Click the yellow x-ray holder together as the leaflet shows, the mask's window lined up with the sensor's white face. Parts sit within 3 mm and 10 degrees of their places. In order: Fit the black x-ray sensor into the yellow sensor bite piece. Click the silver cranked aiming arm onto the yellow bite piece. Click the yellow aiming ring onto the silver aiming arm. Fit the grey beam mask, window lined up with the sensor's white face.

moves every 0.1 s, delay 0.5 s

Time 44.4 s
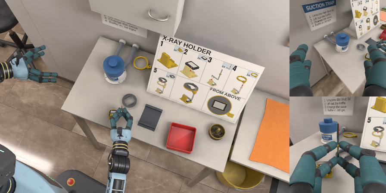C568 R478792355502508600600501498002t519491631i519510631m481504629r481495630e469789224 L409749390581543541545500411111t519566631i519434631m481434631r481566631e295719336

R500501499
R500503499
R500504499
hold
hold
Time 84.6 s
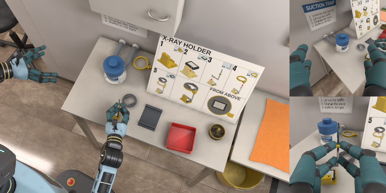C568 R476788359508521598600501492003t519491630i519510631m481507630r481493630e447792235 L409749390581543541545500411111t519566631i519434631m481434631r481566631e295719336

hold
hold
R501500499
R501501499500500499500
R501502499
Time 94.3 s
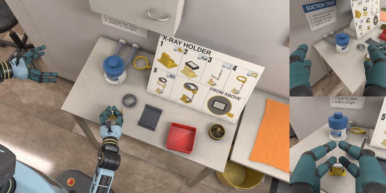C568 R468789356499526597600499501002t518490631i519509631m481509631r481490631e446791232 L409749390581543541546500411111t519566631i519434631m481434631r481566631e295719336

R500513499
R501514499
R500513499
R500512499
R500512500
R501511501
R501513501
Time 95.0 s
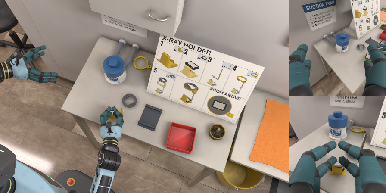C568 R468791356499525597600499501002t518490631i519509631m481509631r481490631e446791231 L409749390581543541545500411111t519566631i519434631m481434631r481566631e295719336

R501515501m500501501
R501515501499500501500r500499501
hold
R501510501
R501506500
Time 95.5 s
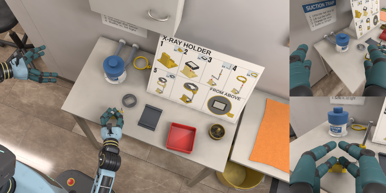C568 R468795356499525597600499501002t518490631i519509631m481509630r481491631e448791230 L409749390581542541545500411111t519566631i519434631m481434631r481566631e295719336

R501501499m500501501
R501496499
R501491499m500501501r500498501e492499502
R501487499r500498501e492499504
R501483498e492499505
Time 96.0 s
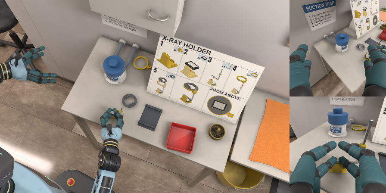C568 R468796356499523597600500501002t518490631i519509631m481509631r481491630e449791230 L408749389581542541545500411111t519566631i519434631m481434631r481566631e295719336

R500482498r500501500
Rm500499499
R500492499
R501497499
hold
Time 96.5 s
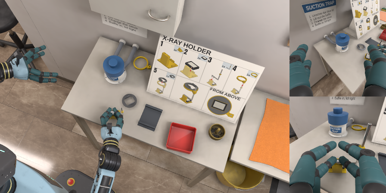C568 R468793356499525597600500501002t518490631i519509631m481510632r481490632e446791231 L409749390581543541545500411111t519566631i519434631m481434631r481566631e295719336

hold
hold
R501493494501495502500 Lt500494500i500506500m500506500r500494500
R503487488501490505500 Lt500488500i500512500m500512500r500488500
R506481477502484508500 Lt500488500i500512500m500512500r500488500
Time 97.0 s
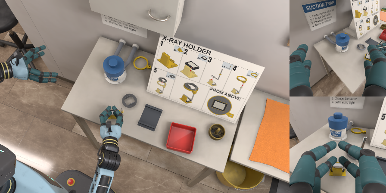C568 R468789356499525597600500501002t518490631i519509631m481509631r481491631e445791232 L409749390581543541546500411111t519566631i519434631m481434631r481566631e295719336

R509479466503481510500e561493469 Lt500489500i500511500m500511500r500489500
R512479455504478512500e565482458 Lt500489500i500511500m500511500r500489500
R515480446505478513500e557473452 Lt500489500i500511500m500511500r500489500
R519480439505479513500e540469451 Lt500489500i500511500m500511500r500489500
R524480434505481512500e519469456 Lt500489500i500511500m500511500r500489500
R528479433504485509500e503472462 Lt500495500i500511500m500511500r500489500
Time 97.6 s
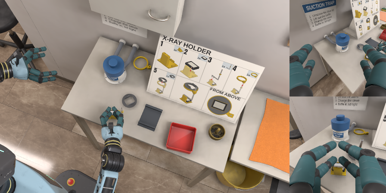C568 R469786353490524596600504509003t518490631i519509631m481509631r481491631e453792229 L409749390581542541545500411095t519555631i519444631m481444631r481556631e295719336

R533479433502489506500e494475468 Lt500495500i500504500m500504500r500496500
R538480435498493503500 Lt500496500i500505500m500505500r500495500
R543481438494498500500 Lt500492498i500510498m500510498r500490498
R548482445489503496500 Lt500499500i500503500m500503500r500497500
R552484454486508493500 Lt500501500
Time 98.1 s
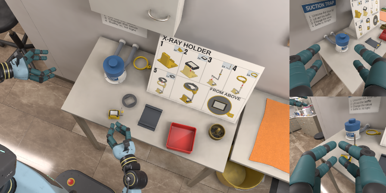C568 R474779333461516590591518536003t518490631i519509631m481509631r481491631e472783212 L409749390581543541545500411062t519538631i519459631m481459631r481541631e295719336

R553485465484511490500e511487491
R553487475483514489500e515491496
R552488485483516488500 Li500499500m500499500r500501500
R552489493484518488500
R553490500485519487500
